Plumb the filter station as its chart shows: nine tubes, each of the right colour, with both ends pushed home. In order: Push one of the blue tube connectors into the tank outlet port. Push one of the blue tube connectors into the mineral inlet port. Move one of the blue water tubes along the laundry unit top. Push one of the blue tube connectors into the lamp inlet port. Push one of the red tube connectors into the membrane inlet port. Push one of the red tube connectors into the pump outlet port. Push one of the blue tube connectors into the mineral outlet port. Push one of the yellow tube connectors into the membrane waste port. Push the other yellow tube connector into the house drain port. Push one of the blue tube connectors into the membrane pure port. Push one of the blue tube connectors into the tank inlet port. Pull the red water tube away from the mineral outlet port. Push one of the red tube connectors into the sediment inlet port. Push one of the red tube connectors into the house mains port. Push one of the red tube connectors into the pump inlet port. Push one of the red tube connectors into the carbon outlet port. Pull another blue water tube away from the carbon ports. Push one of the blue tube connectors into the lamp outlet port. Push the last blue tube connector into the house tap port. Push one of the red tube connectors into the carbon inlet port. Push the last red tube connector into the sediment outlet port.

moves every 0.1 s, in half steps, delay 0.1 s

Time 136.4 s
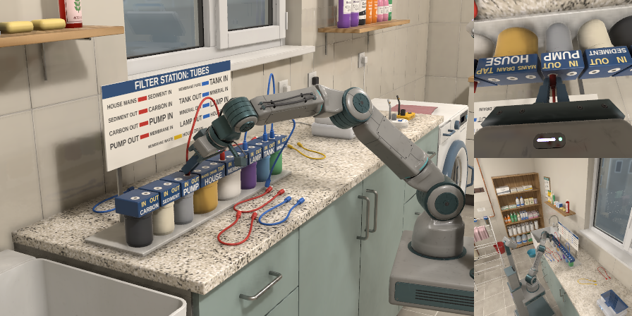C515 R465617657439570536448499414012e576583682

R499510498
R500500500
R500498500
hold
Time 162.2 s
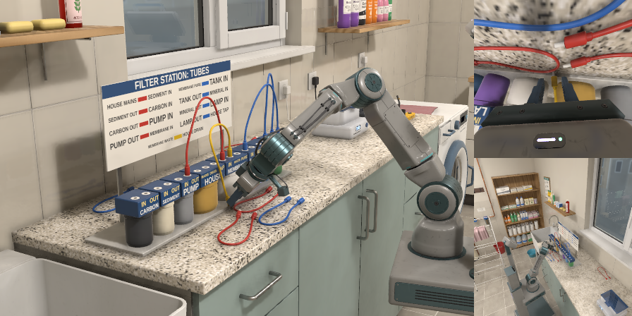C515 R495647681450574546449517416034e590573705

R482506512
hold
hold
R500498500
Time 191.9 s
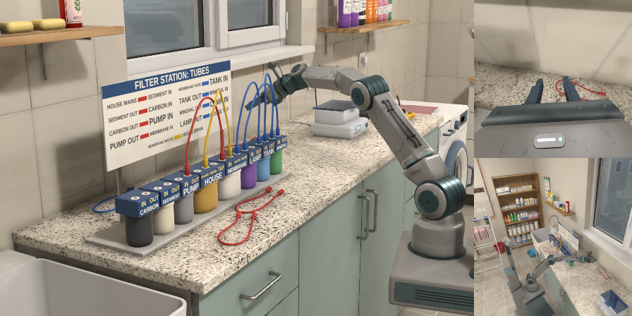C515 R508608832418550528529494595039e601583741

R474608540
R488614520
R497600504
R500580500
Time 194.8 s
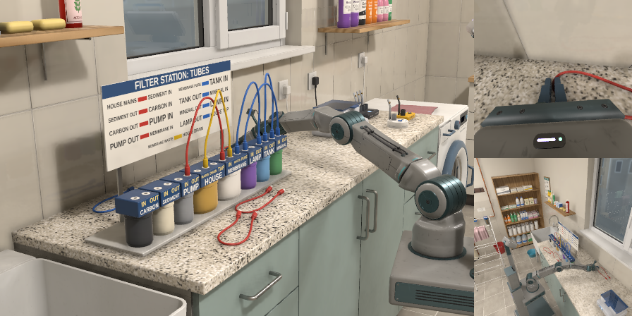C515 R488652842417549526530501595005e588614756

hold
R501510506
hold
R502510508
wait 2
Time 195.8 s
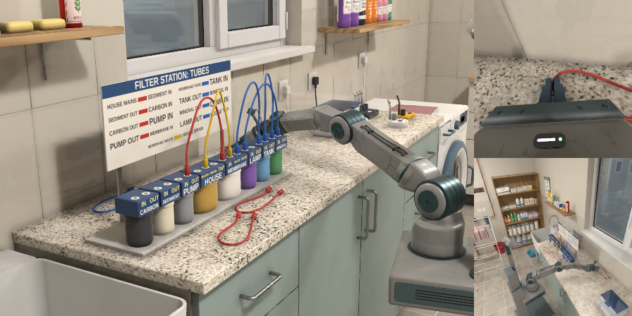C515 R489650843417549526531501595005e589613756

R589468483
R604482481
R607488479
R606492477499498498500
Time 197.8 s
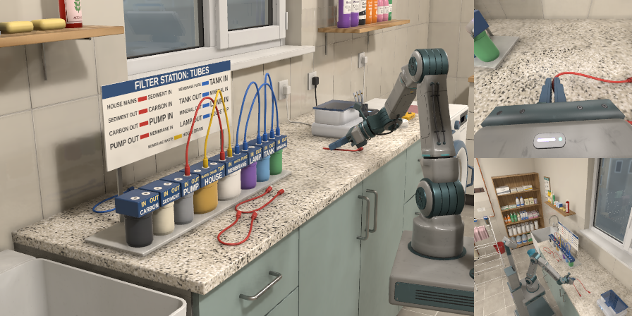C515 R579641801417549527531500595005e639560718

R452504401
R448508403
R450512406500498500500
R458520420
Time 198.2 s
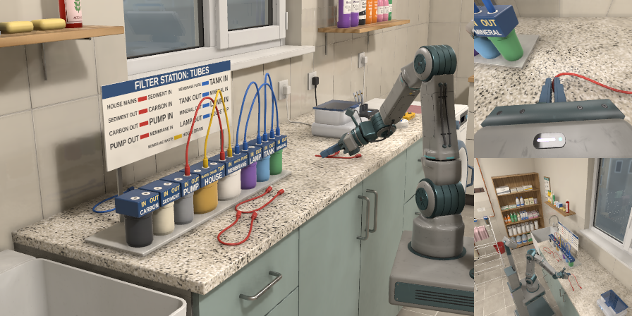C515 R569643781417549527531500595005e639556704

R467524436
R475528455
R484526468
R493518483
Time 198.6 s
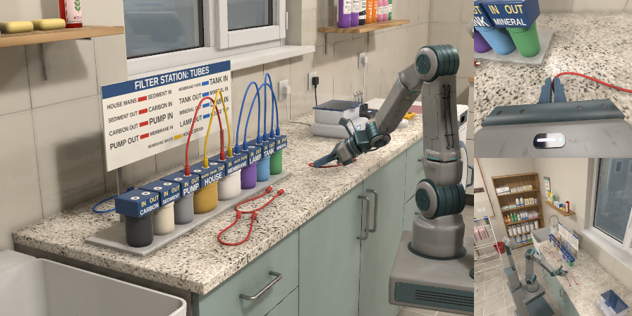C515 R562648768417549527531500595005e638555699

R497506495
hold
hold
R500498500500500500525
R503492501500500500535
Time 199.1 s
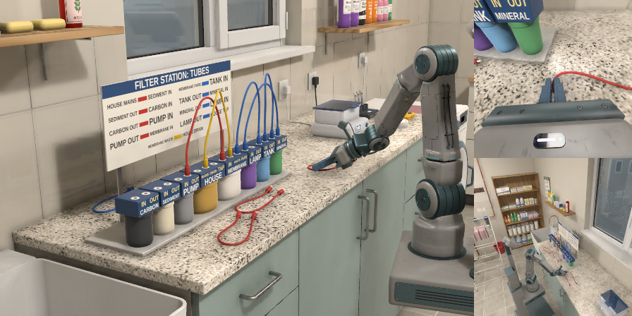C515 R562649767417549527531500595005e638556699

R506476499
R512456498500500500508
R518438495
R519432494
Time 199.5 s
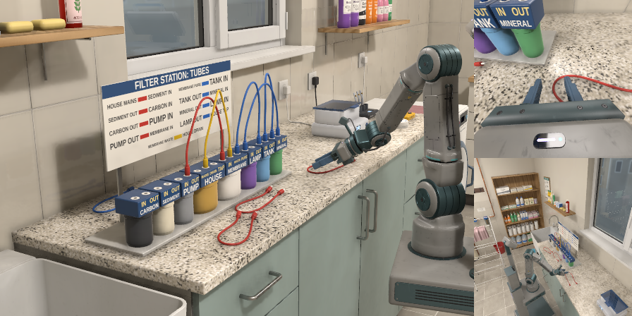C515 R563645767417549527530500595045e640555694

R513454495
R504482500
hold
hold
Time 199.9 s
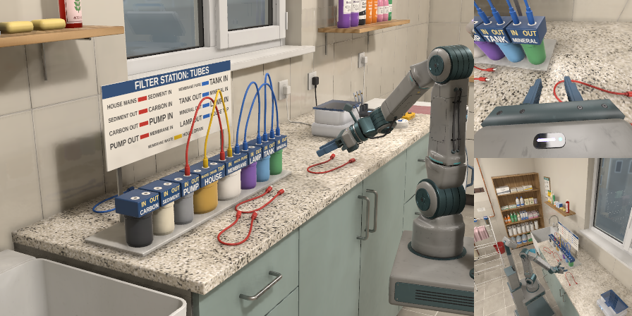C515 R566635765417549526530500595045e643555685

R506490499505480502500
R514482497509458504500
R520484495512444505500
R521490493515438506500
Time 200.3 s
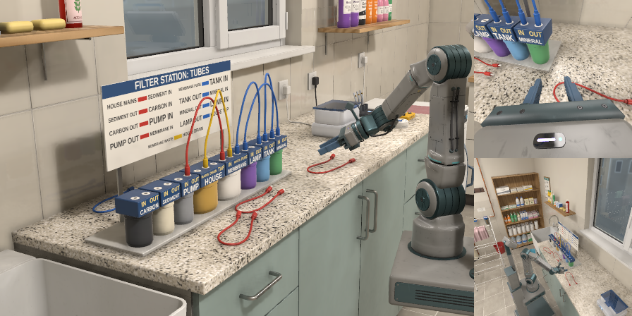C515 R567633765413547516517497599045e643555689

R521494493516436505500
R523496496516436505500
R525498495516434505500
R526498497515434506500e489520582
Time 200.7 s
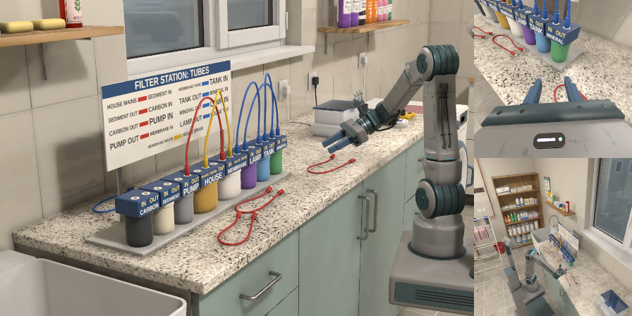C515 R571631764413545482472485595045e639556704

R528500501515436506500
R529500502515436506500
R529500502516434505500
R530502504516436505500
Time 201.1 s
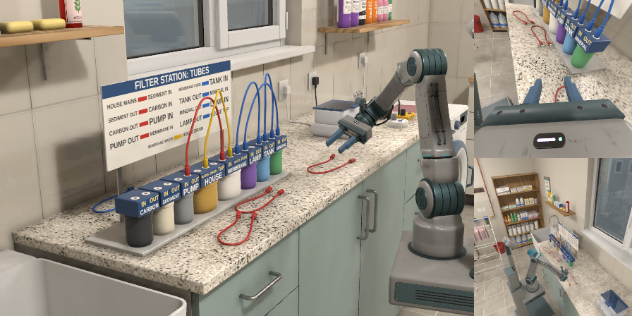C515 R577631764428546449433473570045e637560720

R532502508516436505500
R529502511515436506500
R527504512515436506500
R530504513516436505500
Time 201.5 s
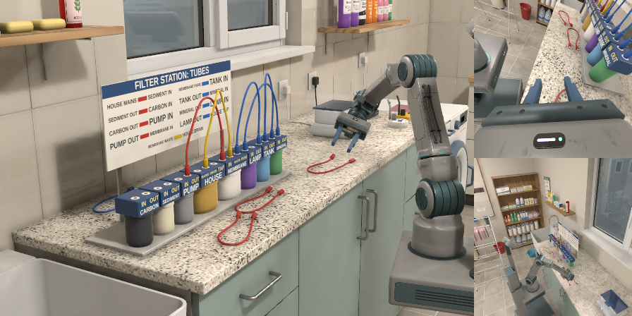C515 R583631765452551429413465534045e633566731

R529504516515436503500
R529504518515436503500
R527506519516436505500
R525506520516436505500
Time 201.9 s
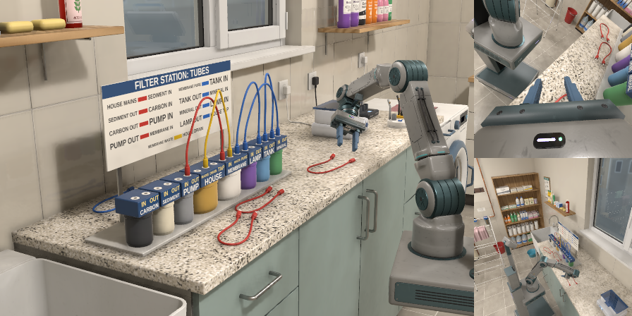C515 R590633769491560421410461481045e629571738

R525506525516436505500e491510512
R522506527516436505500e494504506
R522506527516436505500
R518506529516436505500
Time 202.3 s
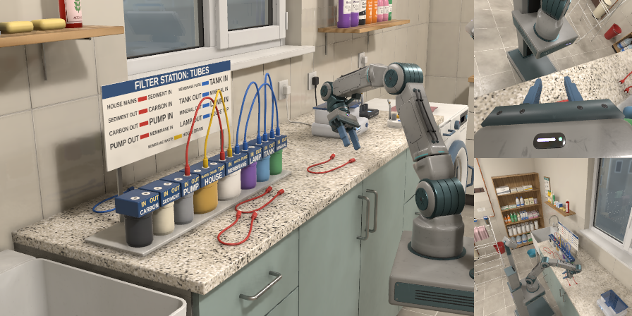C515 R596634774523570432431463438045e626573741

R515506531518436504500
R515506531518436504500
R513508532516436505500
R510506534516436505500
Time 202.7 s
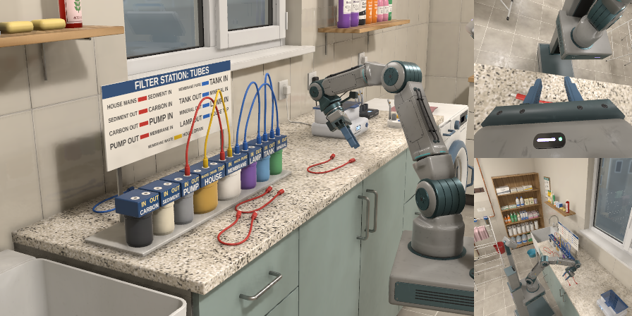C515 R599635779545577454463470412045e624571737

R507508533516436505500
R501508531516434505500
R501508531518436504500
R499508531518436504500
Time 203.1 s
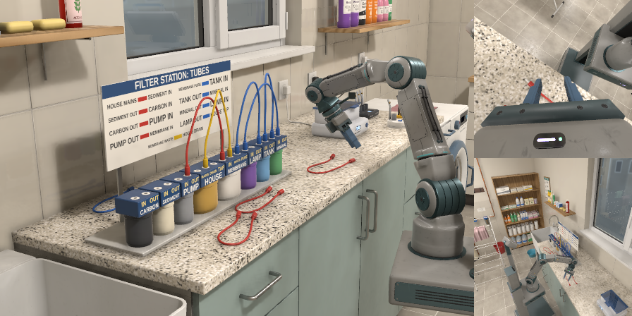C515 R601637787556583492514481403045e626566729

R496508530516436505500
R495512528515438506500
R493518524515446506500
R494522517512456505500
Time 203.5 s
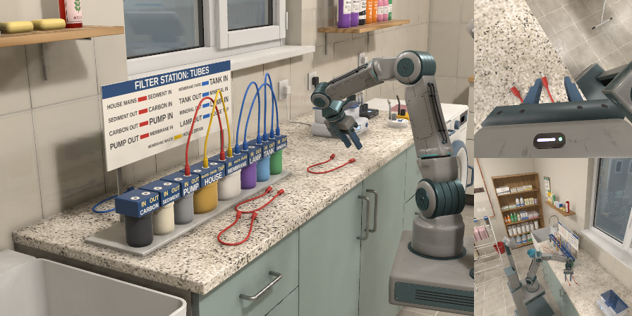C515 R600639793549583527557493418045e630561719

R494516510506474503500
hold
hold
hold
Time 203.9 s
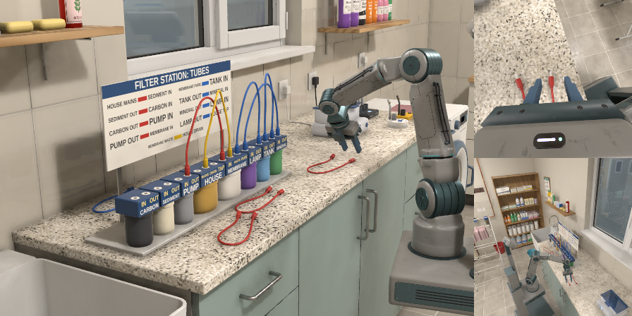C515 R599643796540582541573499432045e632559714

R498516505505500497479
R495532512509500495500
R496538509507500496500e493510529
R498532505e497508523
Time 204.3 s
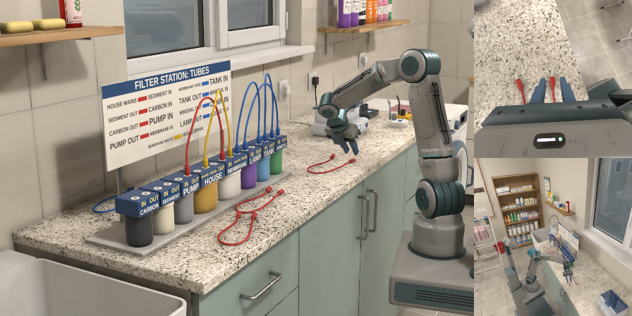C515 R599646797541580544573500432024e631560716

R501524502
R500520500
R500512500
R500504500
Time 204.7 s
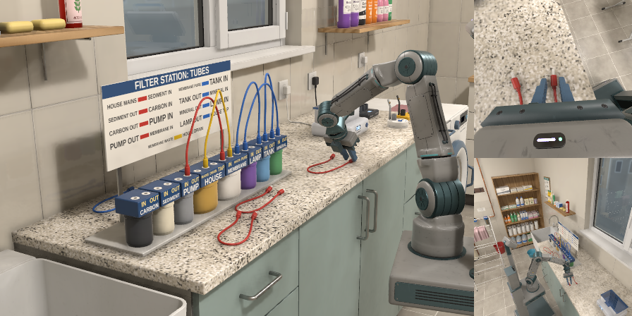C515 R599651798542579545573500432024e630561720

hold
R500498500500500500476
R500500500
hold
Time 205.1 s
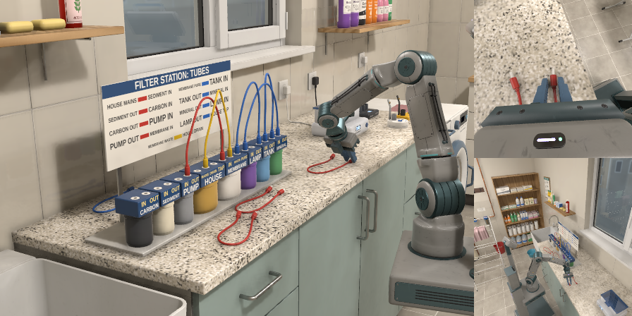C515 R599652798542579545573500432013e630561720

hold
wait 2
R500468500
R500432500495502503500
R504402500485514515500
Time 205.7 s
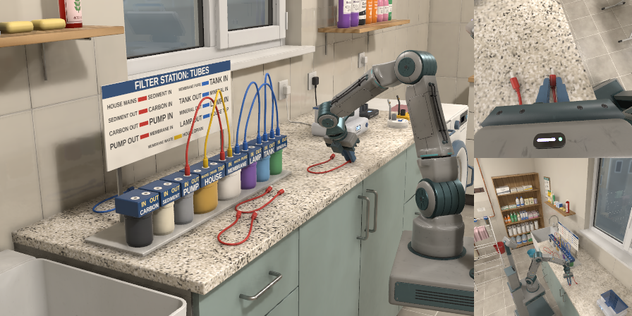C515 R599650798542579545573500432012e630561719

R508392502474528528500
R518390499469538538500
R527392494468542545500
R533398493470544549500
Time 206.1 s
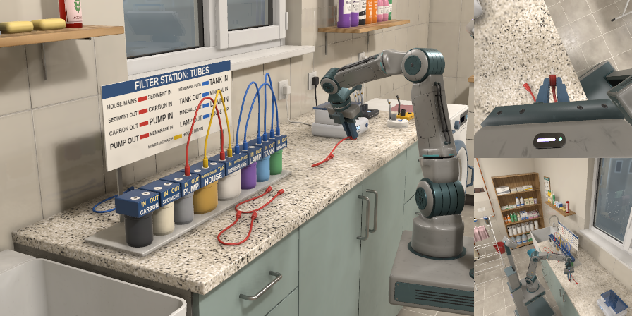C515 R600628798532591525560501420012e634559715

R537402497473544550500
R539410504478546551500
R534414511484548553500
R513420523488548552500
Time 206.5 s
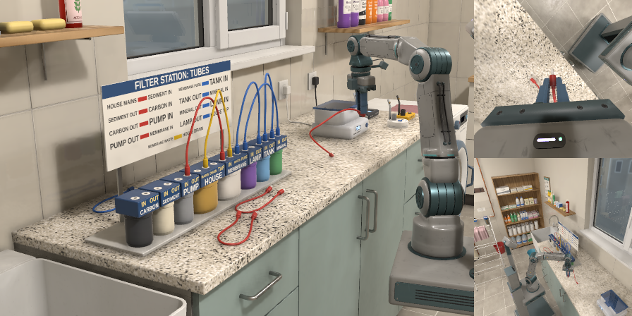C515 R607607797501600502532501405012e640559715

R490428535493548552500
R479434539497548552500
R475438537501548552500
R473448533508550551500
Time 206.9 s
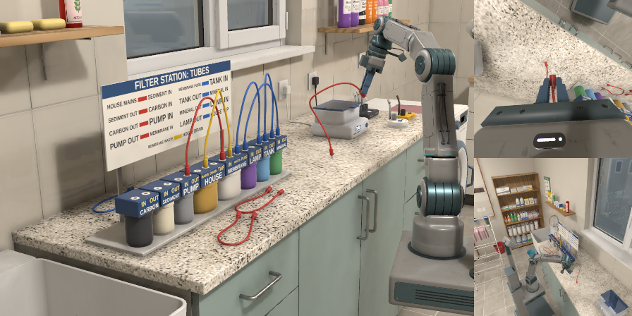C515 R607591803464593502497501400012e644560719

R468460534514550550500
R467476532516552546500
R466492533519554542500
R458502535520558532500
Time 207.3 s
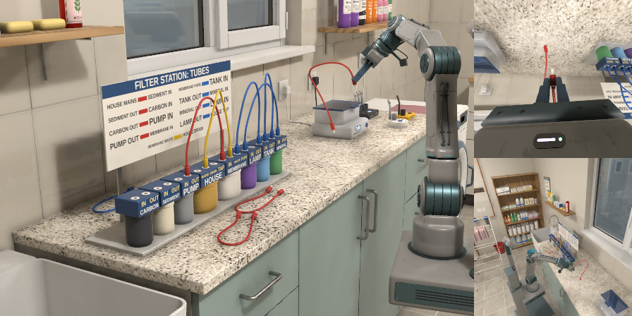C515 R600582810439574527461501408012e645557709

R453506535519560522500
R447512536513560511500
R445518537506556503500
R443518537503542501500
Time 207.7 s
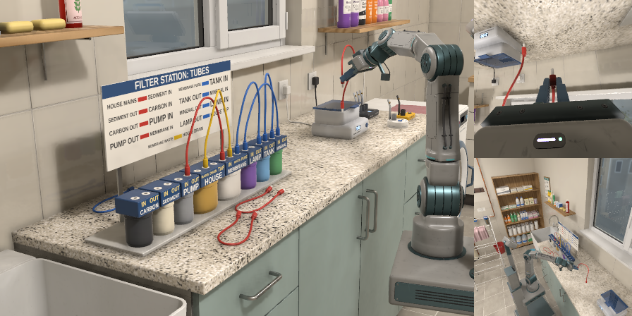C515 R593583817443559557430500428012e642555698

R444518536502528499500
R451518532502516499500
R457514526
R476508514
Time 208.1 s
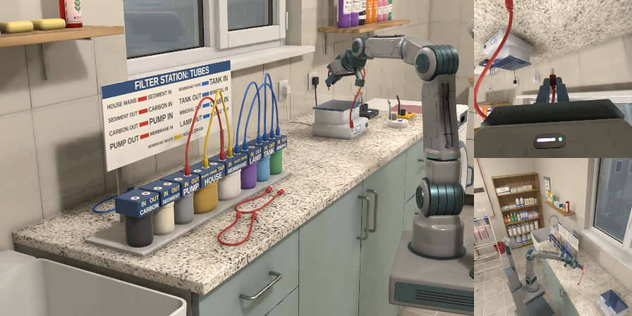C515 R580587826461558571413500451012e639556704

R491502505e506502510
hold
hold
hold
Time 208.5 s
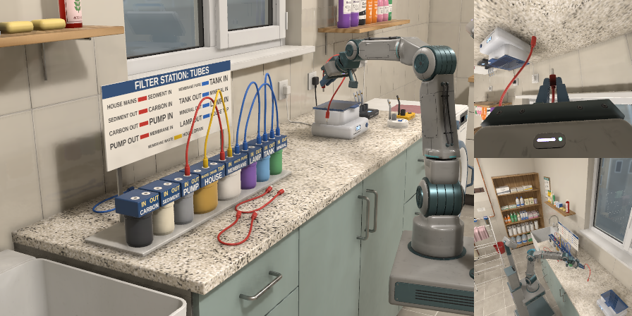C515 R577588828461558572412501452012e640557707

hold
R532498508
R566494516
R597490522
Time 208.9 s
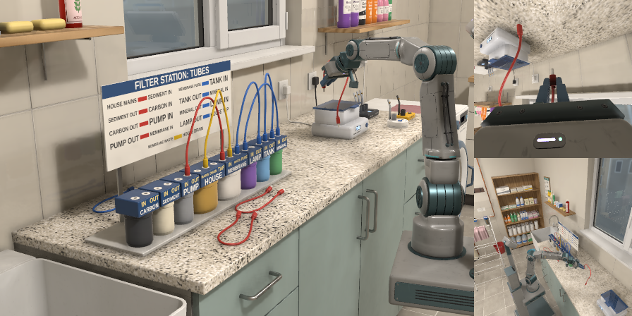C515 R577588828461558571412501452012e640557707

R608490525
R613490526
R616488527
R614490528
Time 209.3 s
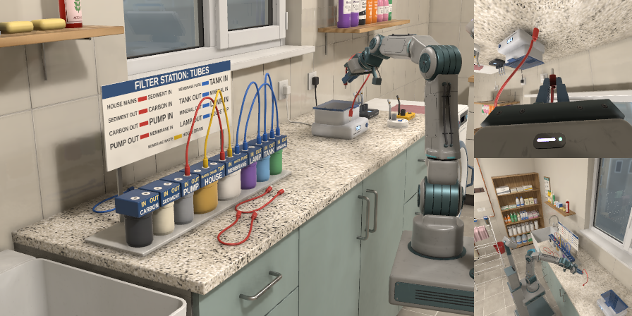C515 R601586833461558572412501452012e643556706

R616490527
R614490528
R613490526
R606490526
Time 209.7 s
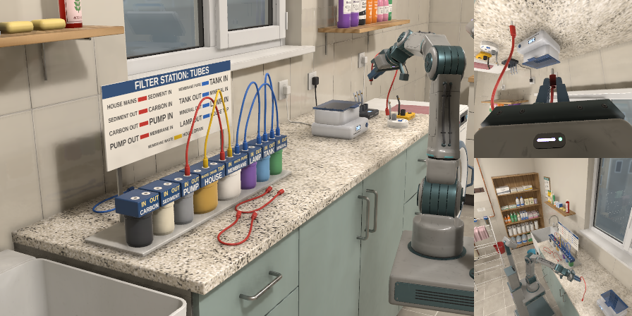C515 R625584839461558572413501451012e648557709

R592492522
R557496512
hold
hold
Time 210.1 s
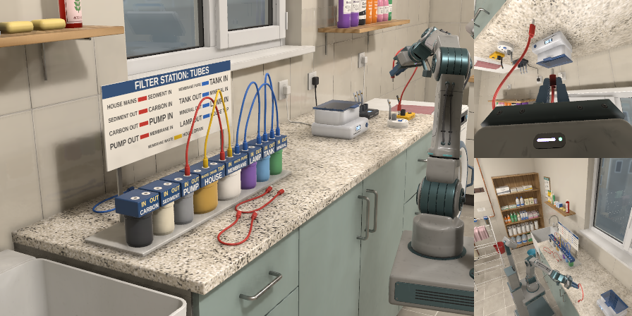C515 R644582843461558572413501451012e654559715

hold
hold
B499500502
B494500508
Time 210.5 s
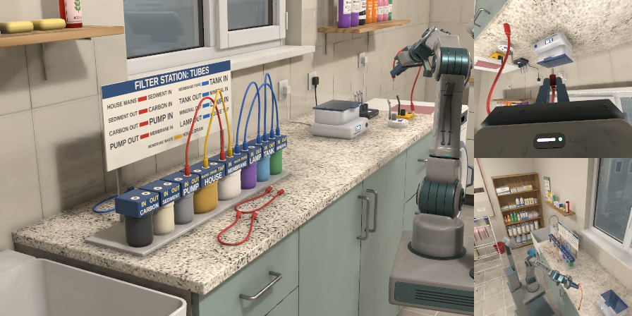C515 R643582843461558572413501452012e654559715

B487500518
B479499530
R500498500 B472499541
B465498551
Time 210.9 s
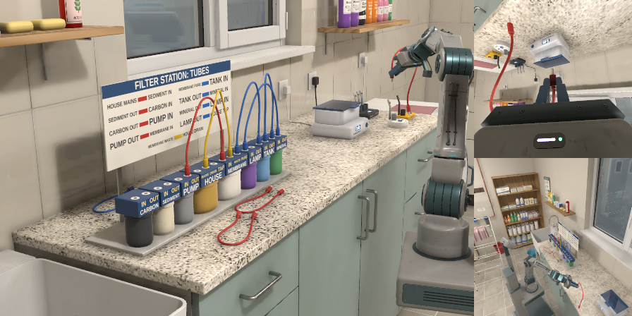C515 R641582841458558570415501448012e657559713

R500500500 B459498558
R499500498 B453497566
B449497571
B446496577
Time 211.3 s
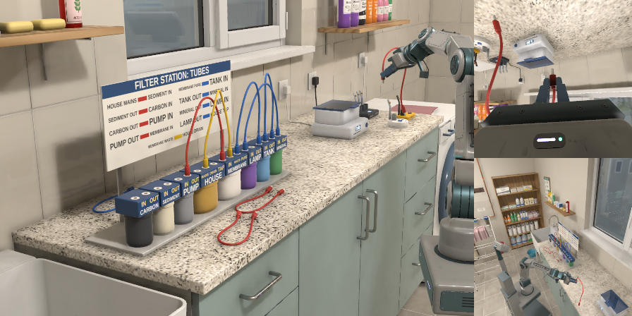C515 R630582831447558562425501434012e668559708

B444496579
B442495581
R500500500 B442495581
B443496579
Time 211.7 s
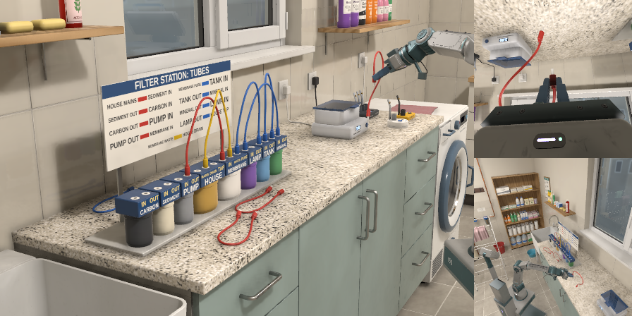C515 R620582815434558548442501419012e685559704

B446496575
B449496571
B453496567
B458497557
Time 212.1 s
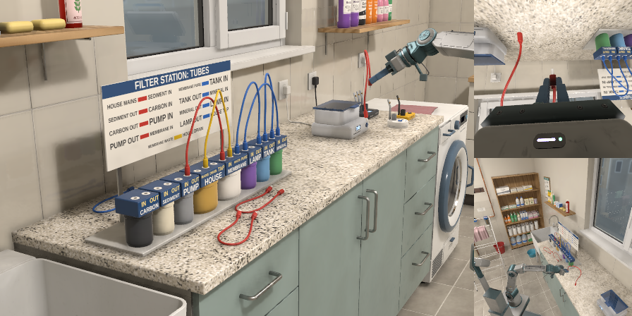C515 R613582797425558531462501407012e702559704

R501500502 B464498548
B471498539
B478499531
R498500501 B485499520
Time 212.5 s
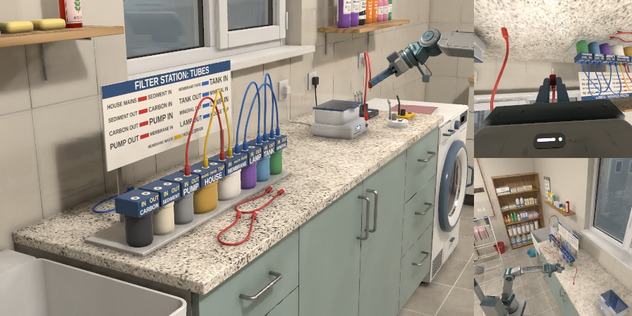C515 R611582786421558521475501403012e713559707

B493499509
R501500502 B499499510
B501499524
R499500498 B501499545
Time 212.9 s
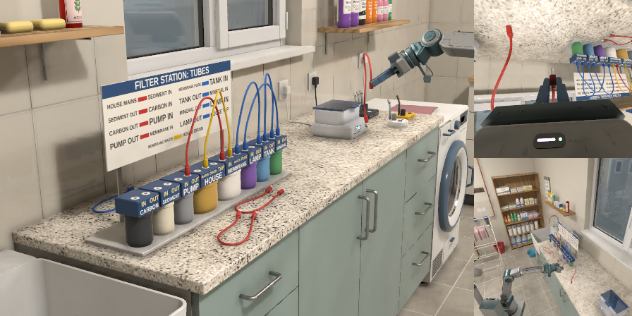C515 R611582783420558517480501402012e716559708

R498498497 B500499561
B500499567
B500499566
B500499559
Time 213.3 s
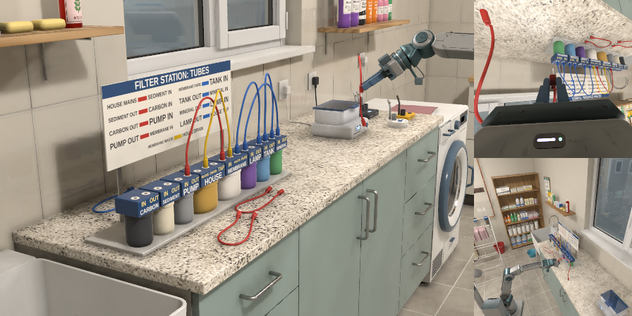C515 R598582761418558504496501400012e713559703

B500499547
B500499529
R501500502 B501499512
R502500503 B505499509
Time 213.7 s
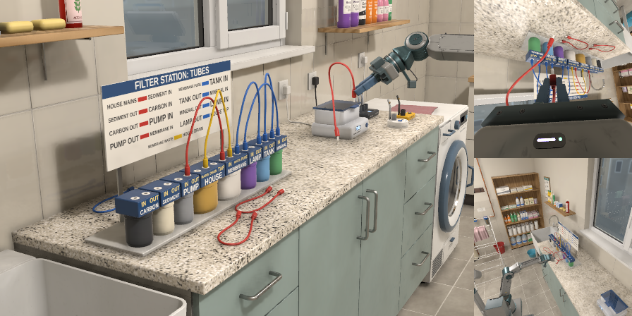C515 R590582741419558493509501400012e712559699

B510499519
B516500537
R497500495 B521500555
B525501567
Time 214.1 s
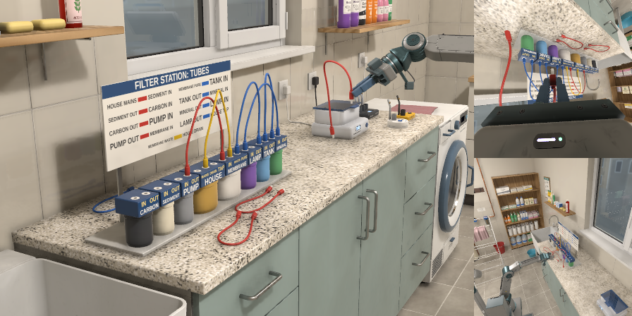C515 R586582732419558489514501401012e709559695

B528502577
R501500497 B531502585
B533503588
B534503588
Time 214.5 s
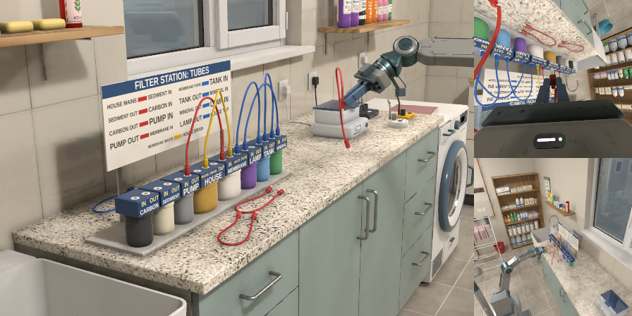C515 R573582693422558474532501405012e701559680

B533503586
B532503580
B529503573
B524503563
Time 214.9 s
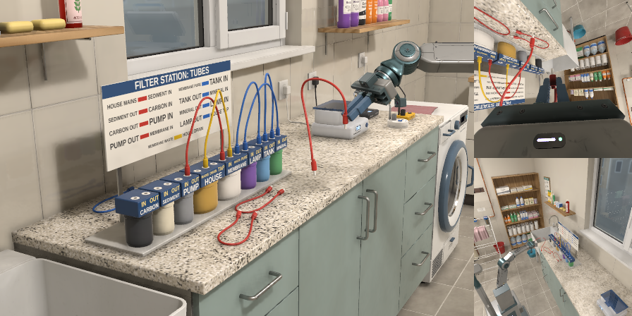C515 R569582643430558458553501415012e696559660

B519502549
R500498504 B514502534
B509501518
R500500504 B504501505
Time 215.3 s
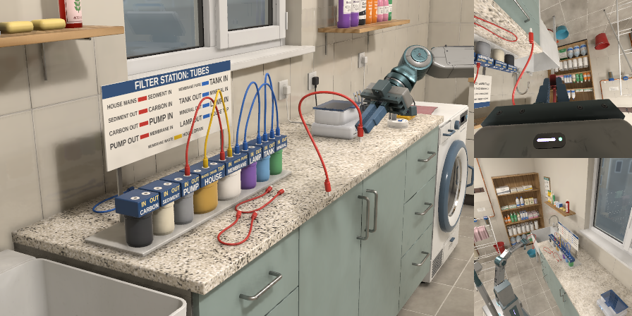C515 R572582611437558448565501424012e695559647

R498500505 B505501494
B510501487
R499500498 B517501481
B523501475
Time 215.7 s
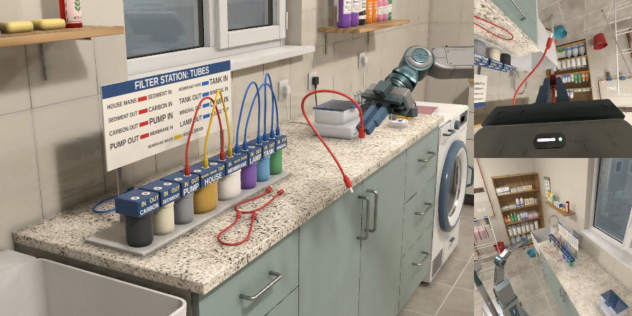C515 R571582610437558448565501424012e695559645

B529500469
R500500500 B534500463
B540500458
B545499453
